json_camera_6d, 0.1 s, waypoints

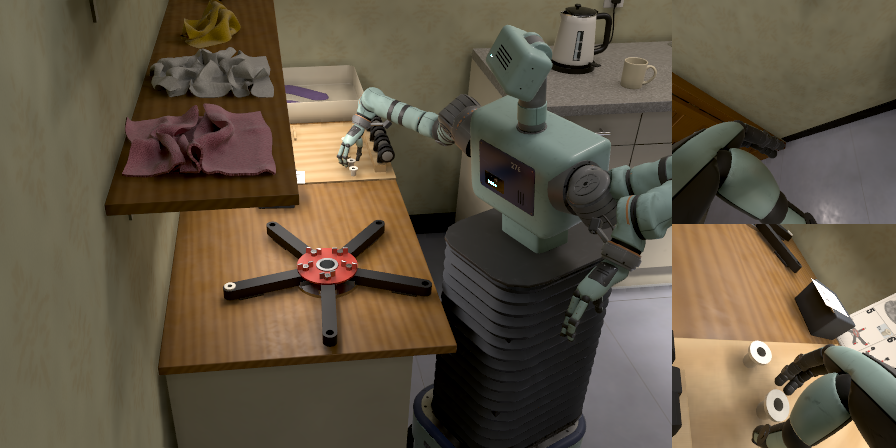R 50 -207 2362, 0 84 54, -76 35 -55, 42, tips 13 12 104, 20 67 105, 5 67 105. L 428 167 1250, 0 84 54, 75 -36 56, 81, tips 13 10 103, 18 -89 104, 3 -90 105. Base. Camera 1123, 0 -84 -54
{"right": {"position": [0.050, -0.207, 2.362], "rotation": [0.656, 0.407, -0.636, -0.755, 0.350, -0.554], "gripper": 0.042, "thumb": [0.013, 0.012, 0.104], "index": [0.020, 0.067, 0.105], "middle": [0.005, 0.067, 0.105]}, "left": {"position": [0.428, 0.167, 1.250], "rotation": [-0.660, -0.400, 0.636, 0.751, -0.356, 0.556], "gripper": 0.081, "thumb": [0.013, 0.010, 0.103], "index": [0.018, -0.089, 0.104], "middle": [0.003, -0.090, 0.105]}, "base": [0.000, 0.000, 0.000]}

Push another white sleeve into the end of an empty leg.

{"right": {"position": [0.051, -0.201, 2.365], "rotation": [0.653, 0.410, -0.637, -0.757, 0.347, -0.553], "gripper": 0.043, "thumb": [0.013, 0.013, 0.104], "index": [0.020, 0.067, 0.105], "middle": [0.005, 0.067, 0.105]}, "left": {"position": [0.429, 0.167, 1.250], "rotation": [-0.654, -0.410, 0.635, 0.756, -0.350, 0.553], "gripper": 0.081, "thumb": [0.013, 0.010, 0.103], "index": [0.018, -0.089, 0.104], "middle": [0.003, -0.089, 0.105]}, "base": [0.000, 0.000, 0.000]}
